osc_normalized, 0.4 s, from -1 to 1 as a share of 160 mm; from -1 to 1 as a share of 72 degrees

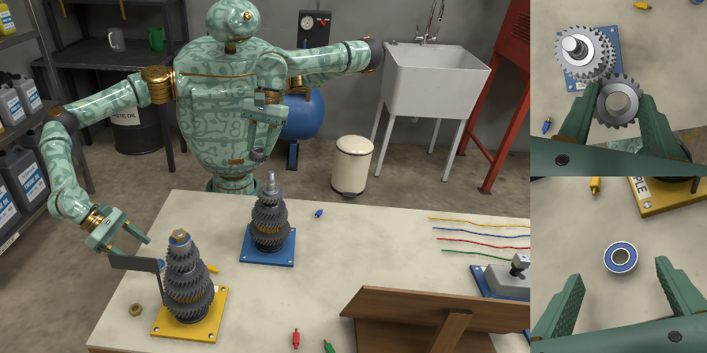R 567 -310 837, 28 71 -65, 93 -37 0, 69. L 485 26 1068, 26 -20 -94, -62 -79 0, 39. Base. Camera 1275 -117 1534, -81 16 -57, 19 98 1

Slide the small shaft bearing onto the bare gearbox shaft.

[0.000, 0.000, 0.000, 0.000, 0.000, 0.000, -0.26, 0.415, 0.079, 0.062, 0.003, 0.000, 0.005, 0.47, 0.000, 0.000, 0.000]
